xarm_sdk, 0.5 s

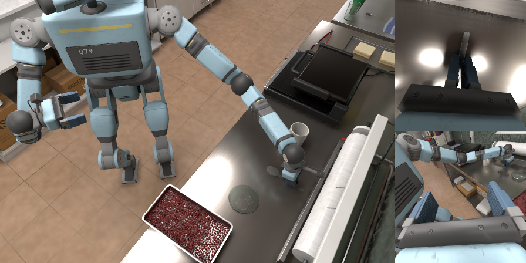R 464 -55 378, -29 95 -7, 96 29 -5, 94. L 675 717 17, 20 19 -96, 69 -72 0, 9. Camera 1101 253 1023, -59 8 -80, 15 99 0
right.set_servo_cartesian([464.2, -54.6, 377.9, -143.7, -85.1, 70.6])
right.set_gripper_position(850)
left.set_servo_cartesian([674.8, 717.3, 16.8, 179.9, -15.9, 43.6])
left.set_gripper_position(83)

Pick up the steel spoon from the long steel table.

right.set_servo_cartesian([464.8, -54.2, 377.7, -143.5, -85.0, 70.3])
left.set_servo_cartesian([678.1, 713.1, 48.1, 179.9, -16.2, 43.6])
left.set_gripper_position(0)
